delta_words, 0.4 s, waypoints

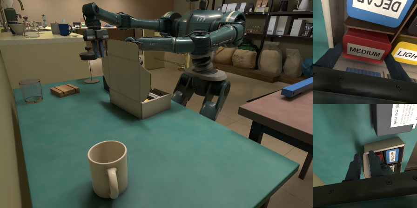R -282 177 999, 14 98 -15, 74 0 67, 19. L -147 313 890, -18 97 -17, 68 0 -73, 93. Base. Camera 397, 1 40 92, 100 -2 0

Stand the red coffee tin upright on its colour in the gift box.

R right 1 L right 5 down 16 away 5 tipaway 0 close 6 B500500500
